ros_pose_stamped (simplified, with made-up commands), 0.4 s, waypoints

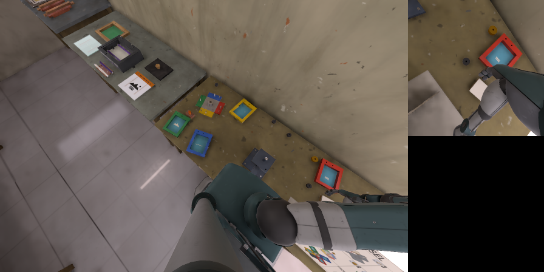R 374 -348 902, -63 -9 -77, 75 20 -63, 96, tips 15 -24 116, 21 118 117, 4 118 118. Base. Camera -18 210 1702, 27 24 -93, 66 -75 0
pose: {position: {x: 0.3735, y: -0.3481, z: 0.9019}, orientation: {x: -0.584, y: -0.739, z: 0.243, w: 0.232}}
gripper: {position: 0.0960}
thumb: {thumb_x: 0.0151, thumb_y: -0.0242, thumb_z: 0.1163}
index: {index_x: 0.0211, index_y: 0.1176, index_z: 0.1167}
middle: {middle_x: 0.0040, middle_y: 0.1181, middle_z: 0.1179}
base: {forward: 0.0000, left: 0.0000, turn_left: 0.000}

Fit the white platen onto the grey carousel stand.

pose: {position: {x: 0.3848, y: -0.3637, z: 0.9018}, orientation: {x: -0.751, y: -0.603, z: 0.196, w: 0.186}}
thumb: {thumb_x: 0.0150, thumb_y: -0.0245, thumb_z: 0.1162}
index: {index_x: 0.0210, index_y: 0.1171, index_z: 0.1172}
middle: {middle_x: 0.0040, middle_y: 0.1188, middle_z: 0.1180}
